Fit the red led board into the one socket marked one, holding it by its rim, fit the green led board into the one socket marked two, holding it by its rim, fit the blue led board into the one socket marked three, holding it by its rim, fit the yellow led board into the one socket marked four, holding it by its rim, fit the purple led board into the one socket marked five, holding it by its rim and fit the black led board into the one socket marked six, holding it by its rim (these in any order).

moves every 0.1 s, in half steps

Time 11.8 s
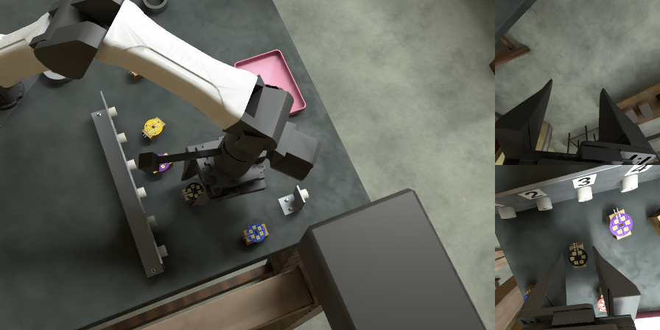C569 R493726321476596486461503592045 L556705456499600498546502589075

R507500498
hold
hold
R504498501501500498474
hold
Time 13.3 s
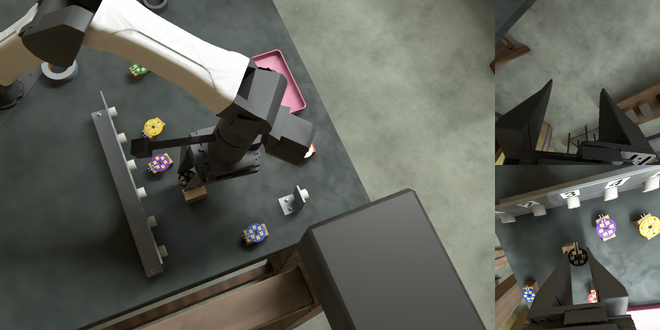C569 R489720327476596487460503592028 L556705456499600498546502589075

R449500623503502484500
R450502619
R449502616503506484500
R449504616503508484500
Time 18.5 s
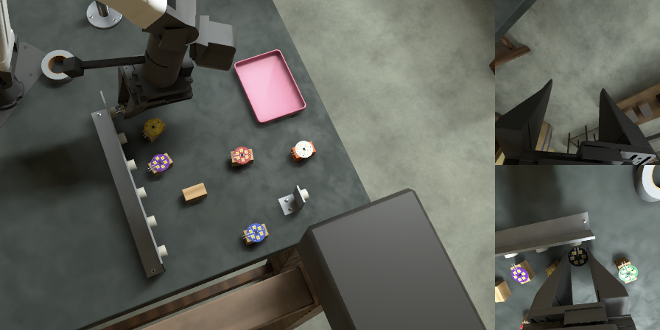C569 R464724356477596487461503592028 L556705456499600498546502589075

R329426464489500578500
R341428466489498574500
R367442469490496564500
R399458474492496548500
R431474480495496532500
R462490487497496518500
R496500493499496504500
R521506498502496492500
R513504498501496496500
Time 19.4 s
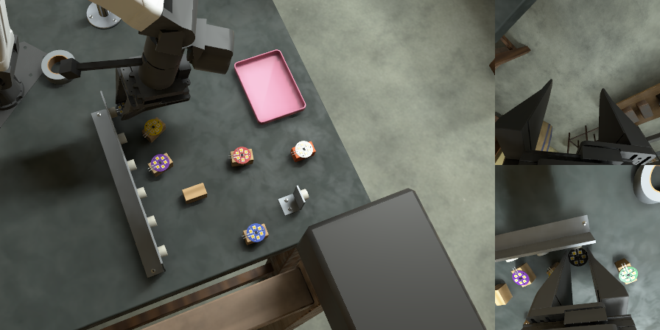C569 R463724355477597488461502592028 L556705456499600498546502589075

R499500496501496502500
R495498496
hold
hold
R495498494499496504512
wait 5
R493476496499498502500
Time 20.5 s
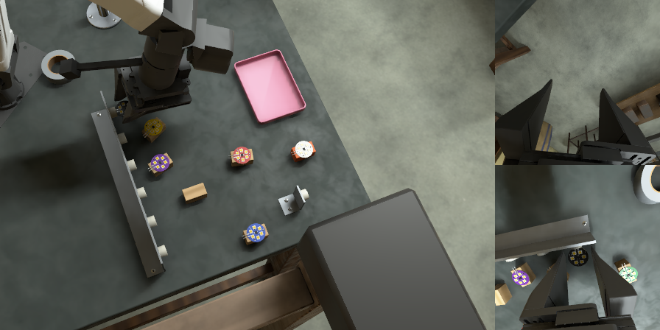C569 R463724355477597488461502592040 L556705456499600498546502589075

R492458498
R497454512501496504500
R507458531503492505503
R517466555501484502500
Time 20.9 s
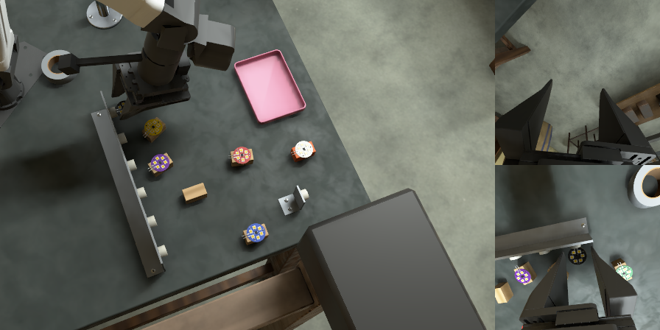C569 R463721357476596488459501591043 L556705456499600498546502589075

R518478580502472501504
R515488596501466502500
R513498598501464502500
R515518584498470501500
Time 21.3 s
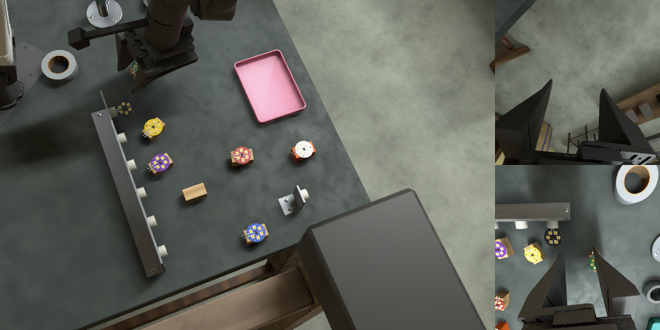C569 R466719370480597483442502582044 L556705456499600498546502589075

R517538563496478499500
R515548540
R518546522
R516524509500500494500
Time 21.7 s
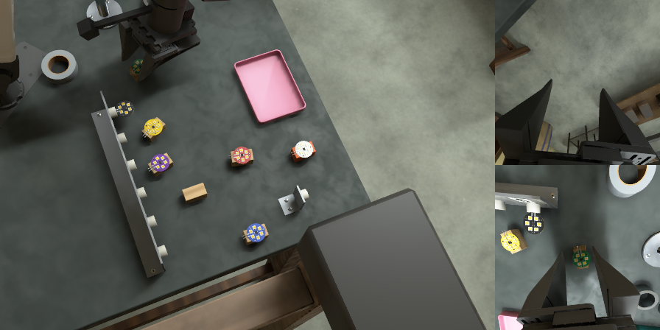C569 R467723375480596481436502577044 L556705456499600498546502589075

R510502501501500496500
R502494499
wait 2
R513506514504500495500
R521520527504500493500
R515532525503502497500
R507542519501502498500
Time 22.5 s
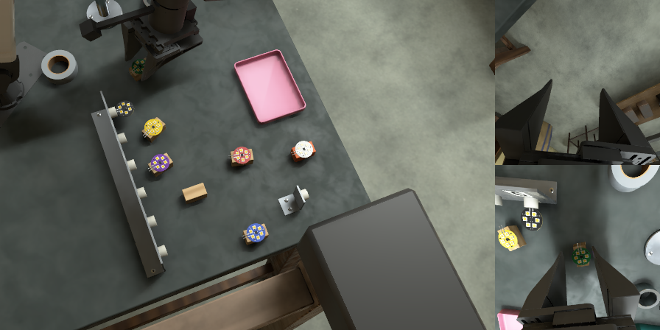C569 R469724376482597481435503576044 L556705456499600498546502589075

R505526510500502500500
R506504502501500498500
R504494499
R502494499501500498500
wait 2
R502494501501498498475
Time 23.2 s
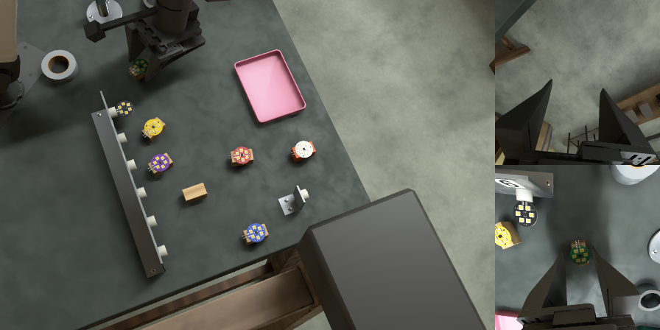C569 R470726377483597481436503577044 L556705456499600498546502589075

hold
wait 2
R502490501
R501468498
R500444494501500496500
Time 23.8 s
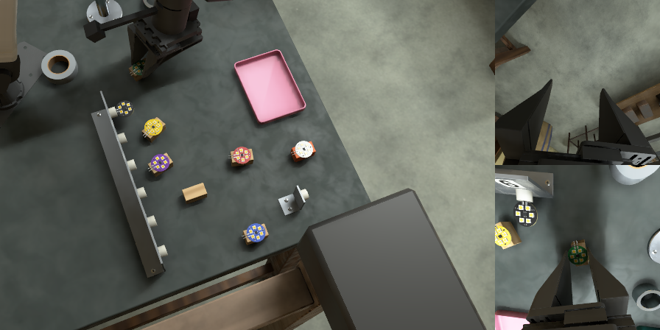C569 R469726377482597481436503576029 L556705456499600498546502589075

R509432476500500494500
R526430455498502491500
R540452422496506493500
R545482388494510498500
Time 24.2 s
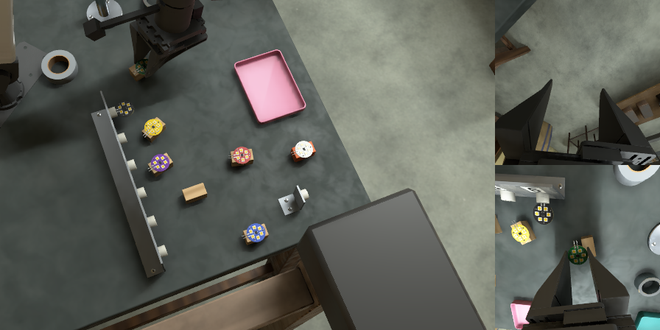C569 R473720372485597483439504579030 L556705456499600498546502589075

R539494368494512507500
R531498361494510513500
R529504360495508515500
R526504364495506515500
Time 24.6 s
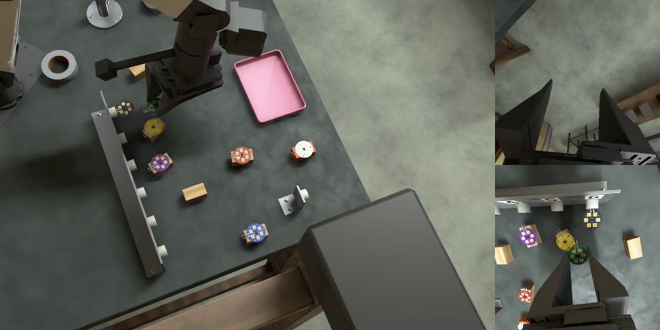C569 R478720353481597483448504585029 L556705456499600498546502589075

R524504363496506513500
R523504365499506512500
R521504364499508512500
R519502364501508511500
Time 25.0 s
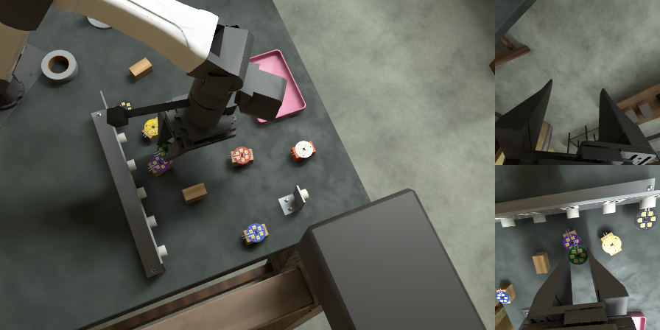C569 R482721333478596485455504589029 L556705456499600498546502589075

R526502362499508510500
R530506363500508508500
R519522385498504506500
R501536413498500506500
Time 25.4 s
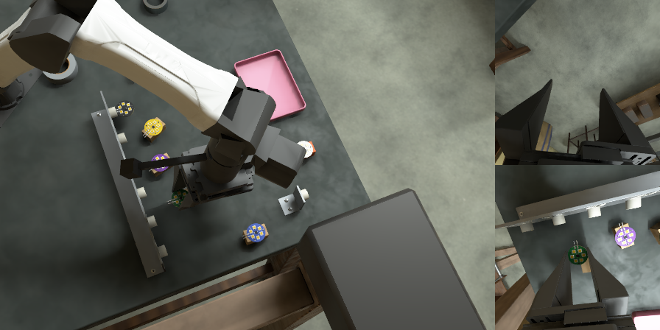C569 R488722314478597485462505592029 L556705456499600498546502589075

R482520442497496503500
R487498461495492496500
R494496484497494497500
R497500503502498501500
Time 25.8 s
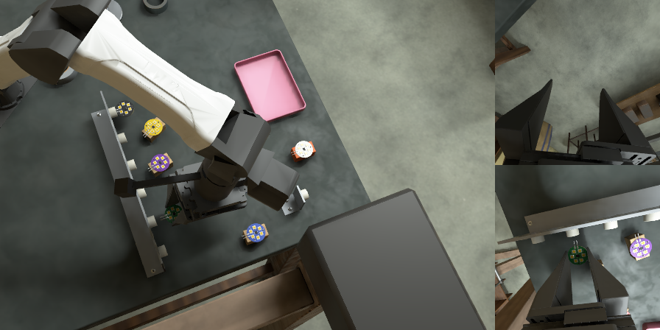C569 R486724310477596486461504592029 L556705456499600498546502589075

R502496507
R504496507
R503496505
hold
R500494500
R494484484495496496500
R488476471490490497500
R491484481494492498500
R495492494498496499500
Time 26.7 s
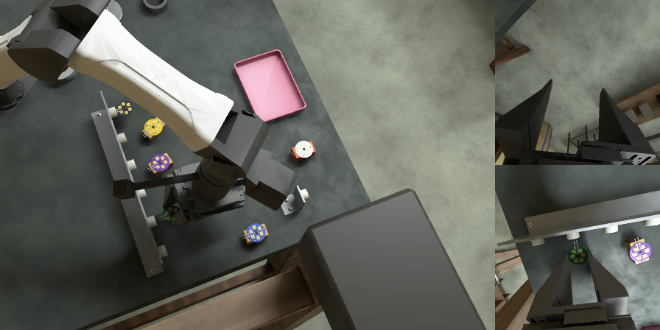C569 R485724310476596486459503591029 L556705456499600498546502589075

R501492498501500498500
R502492499
R502492499
hold
R503488497499500498500
R501472490491500495500
R501458484487498496500
R499468489490500497500
R501482496496500499500
R502488501
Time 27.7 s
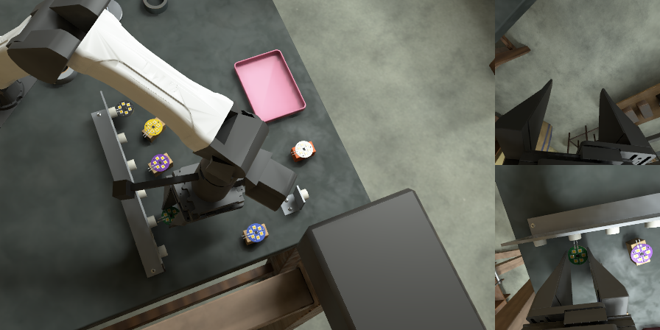C569 R485724310475596484458504591029 L556705456499600498546502589075

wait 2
R505472497500494494500
R510460495498488491500
R507470498500492494500
R502482501501498496500
R501488502
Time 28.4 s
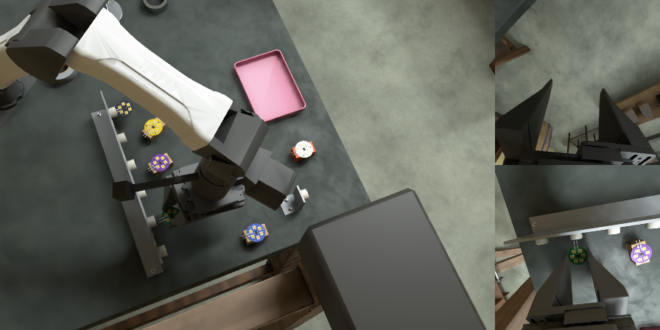C569 R485724310476596484457504590029 L556705456499600498546502589075

R499490502501502498500
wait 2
R487486509505500506500
R475482515507500512500
R472482517
R473482513
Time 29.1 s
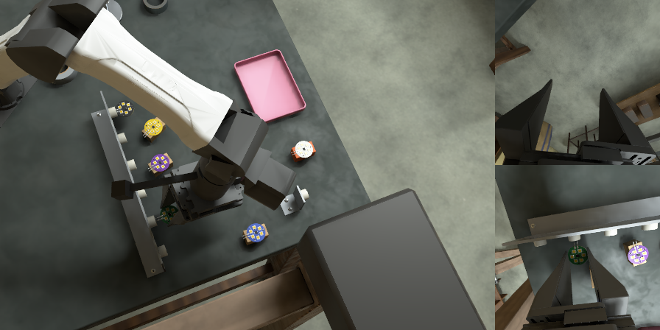C569 R484723310474596486457502590029 L556705456499600498546502589075

R467480505502502513500
R459478496499502516500
R447470489496504520500
R434464485494504521500
R432462482
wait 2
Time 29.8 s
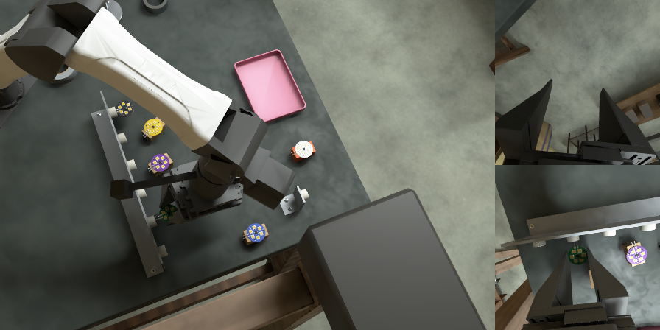C569 R483723310474596486457502590029 L556705456499600498546502589075

R469478493499502512500
R499492498500502500500
R509504482493510496500
R514512467487516494500
R513506479491512495500
R510498495497504497500
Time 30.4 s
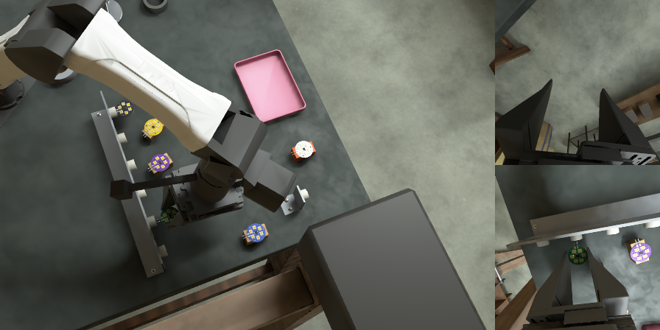C569 R484723309476596485460504592029 L556705456499600498546502589075

R505498504500498500500
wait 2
R501514511508502500500
R501524517512502501500
R503514511508502500500
R505500504502502499500
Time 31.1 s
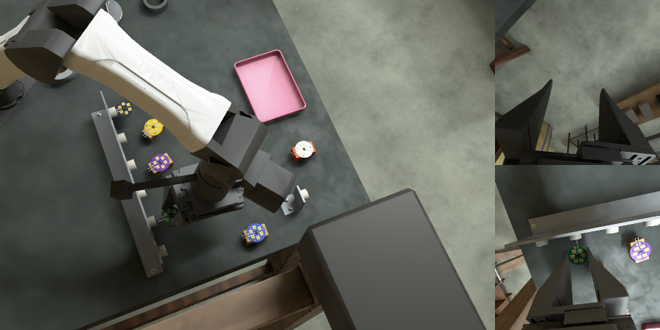C569 R485723310477596486460503592029 L556705456499600498546502589075

R504496499
R504494499
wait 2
R508486507491498495500
R511480512485496494500
R505488510490498497500
R498496508498498501500
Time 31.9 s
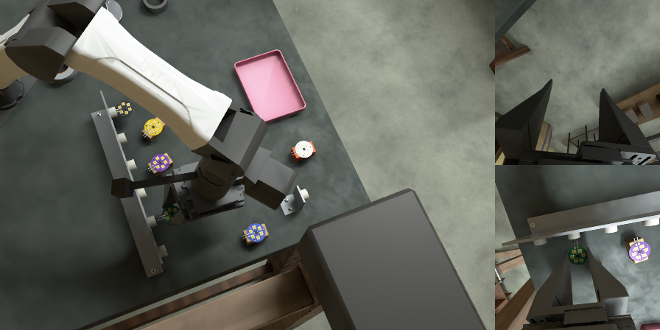C569 R485723311476596485459504591029 L556705456499600498546502589075

R498496499500502500500
hold
R499496496500502500500
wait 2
R492502479500500506500
R485508466500498513500
R489504474500500508500
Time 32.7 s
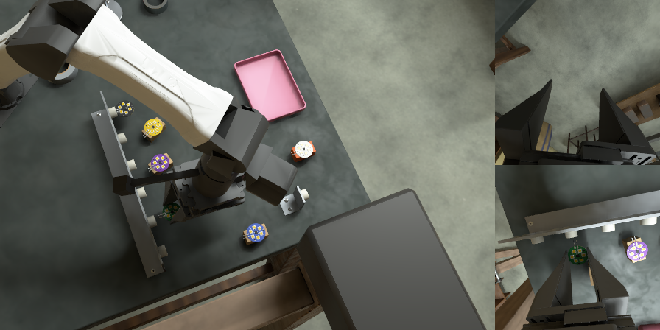C569 R485724311476596485459504591029 L556705456499600498546502589075

R497500489499500502500
R498496501500500500500
R501496504
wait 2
R504486507504500493500
R507480511506502487500
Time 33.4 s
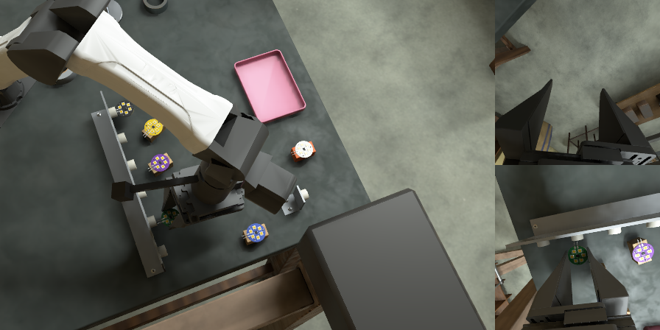C569 R485724309475596485459504591029 L556705456499600498546502589075

R504488507505502491500
R501496502501500496500
R500498500500500500500
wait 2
R503484503491498495500
R504476507485498494500
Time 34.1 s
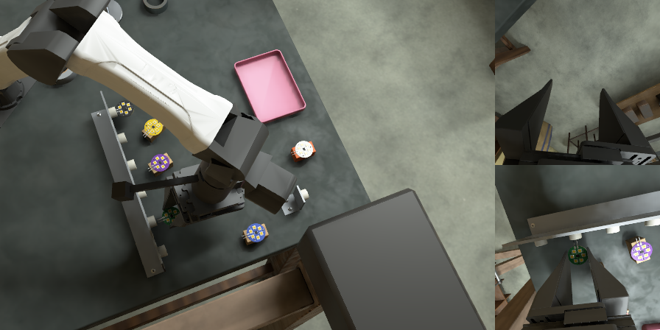C569 R485724310476596486460503591029 L556705456499600498546502589075

R500484508488498497500
R496494507496498499500
R499496502499500498500
R497498497
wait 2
R492504485500500506500
R489508474499498510500
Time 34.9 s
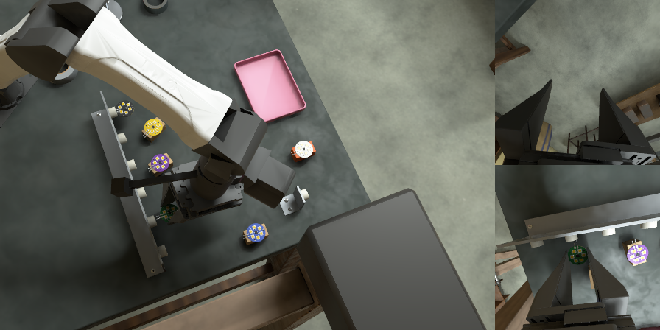C569 R484724311475596485459503591029 L556705456499600498546502589075

R496502480498498506500
R504494487498500499500
R506492495499500498500
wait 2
R515476490495496488500
R523464484492492483500
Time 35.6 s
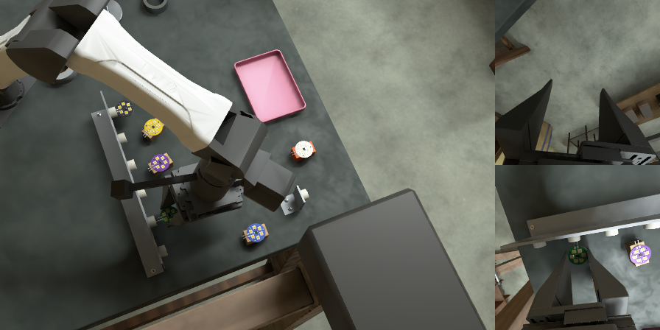C569 R484724310475596485459503591029 L556705456499600498546502589075

R516474488495494488500
R506488493497498495500
R501492496499500498500
R501494496
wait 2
R489490503503500505500
R479486508505500510500
R476484510
R477484508505500512500
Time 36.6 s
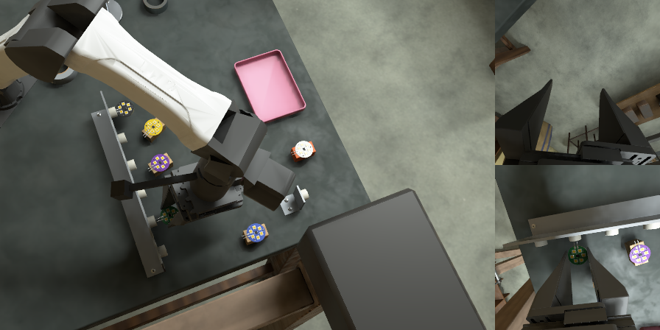C569 R484724310475596485458503591029 L556705456499600498546502589075

R468484503502500513500
R459482496501502517500
R445474488498502520500
R434466485496504522500
R432464484
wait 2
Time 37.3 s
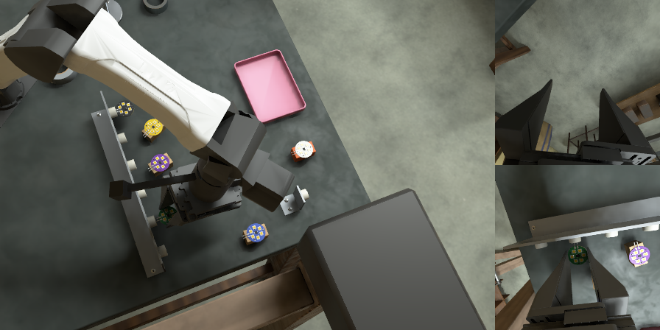C569 R483723309474596485459503591029 L556705456499600498546502589075

hold
R414460481495504530500
R392454478495504538500
R372446475494506548500
R355440474494506555500
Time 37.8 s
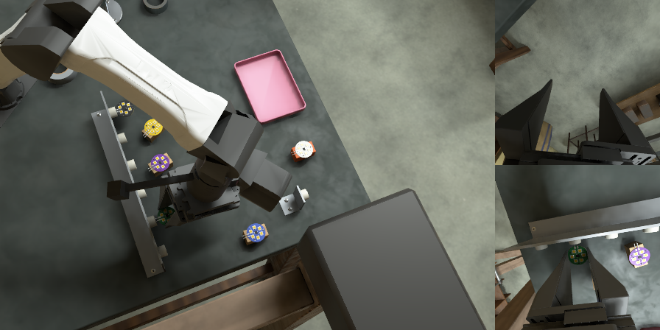C569 R482723309475596485459504591029 L556705456499600498546502589075

R354438473494506557500
R361440476
R386450483495504544500
R412464489496502534500
R440476493498502522500
R470486495499500510500
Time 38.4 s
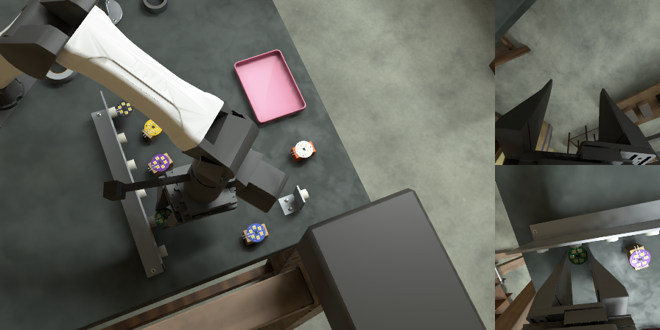C569 R482724309476596485459505591029 L556705456499600498546502589075

R498494499500500500500
R520500502503498490500
R515500500502498494500
R502496499501500498500
R499496498500500500500
hold
hold
R499496498500500500512
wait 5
R498470499501500498500
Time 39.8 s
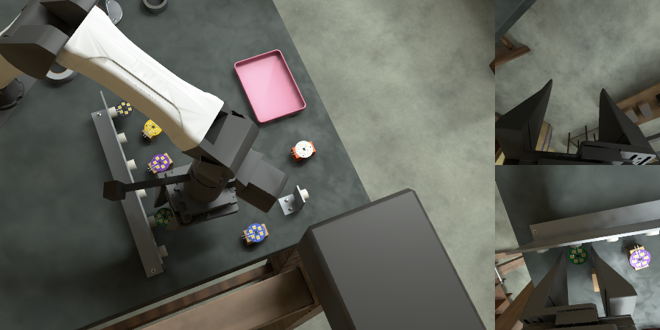C569 R482724309476596485459505591041 L556705456499600498546502589075

R498448506499498496500
R501440523501498496500
R505440545502494494503
R511448568501488488500
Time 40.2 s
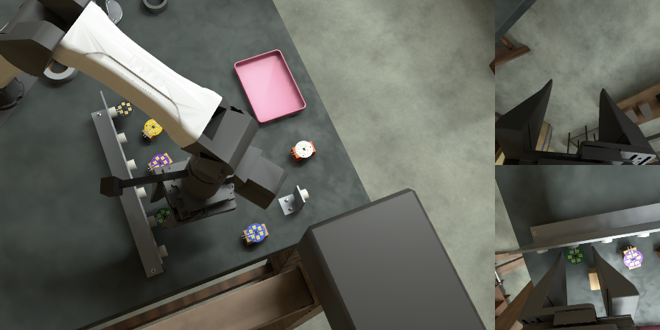C569 R482720311475596485458504591044 L556705456499600498546502589075

R517462591499480483500
R505480610502474486500
R496498612503474488500
R496514593503478490500
